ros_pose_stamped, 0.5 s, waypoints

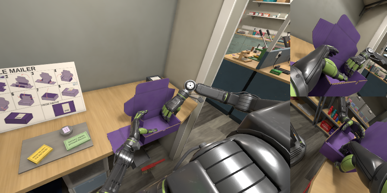R 465 -18 892, -1 7 -100, -23 97 7, 17, tips 17 34 122, 21 67 125, 4 66 124, -12 65 122, -27 67 109. L 441 135 944, 22 -97 -8, -88 -16 -45, 92, tips 15 7 124, 21 -100 125, 4 -100 125, -13 -101 122, -23 -92 107. Base. Camera 8 404 1454, 73 -37 -58, -39 -91 10
right_pose: {position: {x: 0.4654, y: -0.0181, z: 0.8917}, orientation: {x: 0.117, y: -0.992, z: -0.037, w: 0.002}}
right_gripper: {position: 0.0172}
right_thumb: {thumb_x: 0.0165, thumb_y: 0.0341, thumb_z: 0.1222}
right_index: {index_x: 0.0213, index_y: 0.0671, index_z: 0.1247}
right_middle: {middle_x: 0.0037, middle_y: 0.0656, middle_z: 0.1245}
right_ring: {ring_x: -0.0120, ring_y: 0.0648, ring_z: 0.1216}
right_little: {little_x: -0.0272, little_y: 0.0672, little_z: 0.1093}
left_pose: {position: {x: 0.4406, y: 0.1346, z: 0.9440}, orientation: {x: 0.452, y: -0.578, z: 0.614, w: 0.291}}
left_gripper: {position: 0.0920}
left_thumb: {thumb_x: 0.0151, thumb_y: 0.0065, thumb_z: 0.1244}
left_index: {index_x: 0.0210, index_y: -0.1004, index_z: 0.1250}
left_middle: {middle_x: 0.0041, middle_y: -0.1005, middle_z: 0.1254}
left_ring: {ring_x: -0.0126, ring_y: -0.1012, ring_z: 0.1217}
left_little: {little_x: -0.0231, little_y: -0.0925, little_z: 0.1068}
base: {forward: 0.0000, left: 0.0000, turn_left: 0.000}

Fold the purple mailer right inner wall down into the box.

right_pose: {position: {x: 0.4667, y: -0.0240, z: 0.8974}, orientation: {x: 0.115, y: -0.974, z: -0.194, w: 0.021}}
right_gripper: {position: 0.0000}
right_thumb: {thumb_x: 0.0186, thumb_y: 0.0600, thumb_z: 0.1117}
right_index: {index_x: 0.0198, index_y: 0.0480, index_z: 0.1190}
right_middle: {middle_x: 0.0042, middle_y: 0.0530, middle_z: 0.1207}
right_ring: {ring_x: -0.0121, ring_y: 0.0571, ring_z: 0.1199}
right_little: {little_x: -0.0272, little_y: 0.0612, little_z: 0.1093}
left_pose: {position: {x: 0.4401, y: 0.1346, z: 0.9388}, orientation: {x: 0.457, y: -0.573, z: 0.612, w: 0.298}}
left_thumb: {thumb_x: 0.0152, thumb_y: 0.0064, thumb_z: 0.1244}
left_index: {index_x: 0.0209, index_y: -0.1008, index_z: 0.1252}
left_middle: {middle_x: 0.0041, middle_y: -0.1006, middle_z: 0.1254}
left_ring: {ring_x: -0.0126, ring_y: -0.1014, ring_z: 0.1219}
left_little: {little_x: -0.0291, little_y: -0.0879, little_z: 0.1085}
base: {forward: -0.0001, left: -0.0001, turn_left: 0.000}
